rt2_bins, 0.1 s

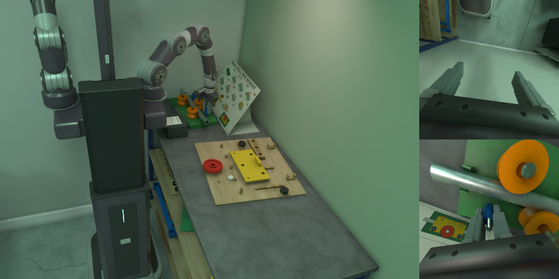R 277 -542 65, 0 1 -100, 83 55 0, 20. L 387 207 366, 0 0 -100, 0 100 0, 94. Base. Camera -1322 80 1082, 76 -31 -58, -32 -94 8

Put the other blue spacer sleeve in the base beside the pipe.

0 128 128 128 128 128 128 254 128 128 128 128 128 128 0 128 128 128
